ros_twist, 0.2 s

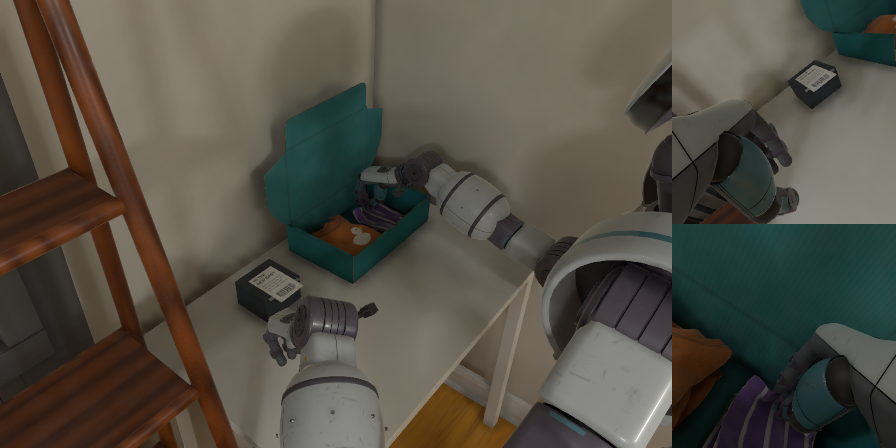R 899 -338 48, 29 1 -96, 96 2 29, 0, tips 22 52 152, 31 70 155, 6 67 153. L 565 289 143, 4 -2 -100, -99 12 -5, 29, tips 21 -33 153, 30 -83 155, 5 -83 154. Base. Camera 7 776 999, 55 -60 -58, -74 -67 -1

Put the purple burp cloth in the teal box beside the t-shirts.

right_twist: {linear: {x: 0.008, y: -0.002, z: -0.008}, angular: {x: 0.00, y: -0.23, z: -0.01}}
right_gripper: {position: 0.000}
right_thumb: {thumb_x: 0.000, thumb_y: 0.000, thumb_z: 0.000}
right_index: {index_x: 0.000, index_y: 0.000, index_z: 0.000}
right_middle: {middle_x: 0.000, middle_y: 0.000, middle_z: 0.000}
left_twist: {linear: {x: 0.000, y: 0.000, z: 0.000}, angular: {x: 0.00, y: 0.00, z: 0.00}}
left_gripper: {position: 0.029}
left_thumb: {thumb_x: 0.000, thumb_y: 0.000, thumb_z: 0.000}
left_index: {index_x: 0.000, index_y: 0.000, index_z: 0.000}
left_middle: {middle_x: 0.000, middle_y: 0.000, middle_z: 0.000}
cmd_vel: {linear: {x: 0.000, y: 0.000}, angular: {z: 0.00}}
